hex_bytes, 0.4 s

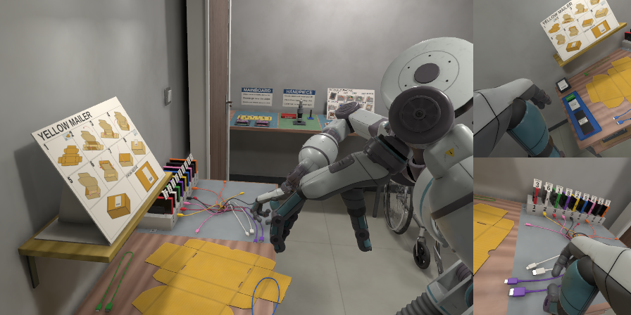R 128 786 1340, -13 97 -21, -82 1 57, 6, tips 24 39 133, 27 77 135, 8 54 93. L 152 346 539, 0 100 0, 100 0 -8, 119, tips 21 14 152, 30 -130 154, 6 -130 154. Base. Camera 825, 1 35 94, 100 -2 0

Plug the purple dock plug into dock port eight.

8AB79B8848D47CE4ACF31800800800800800800800800800800800800800800800000800800800800800800800800800800800800
